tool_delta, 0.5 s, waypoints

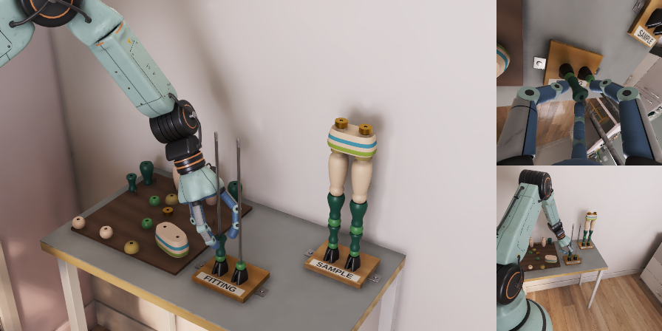R -67 784 1083, 34 89 -32, 64 -46 -62, 37, tips 0 -27 146, 23 13 146, -23 13 146. Camera 1620, 0 50 87, 100 1 0

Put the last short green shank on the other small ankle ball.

R505455453506499504501t500500499i501500500m500500500
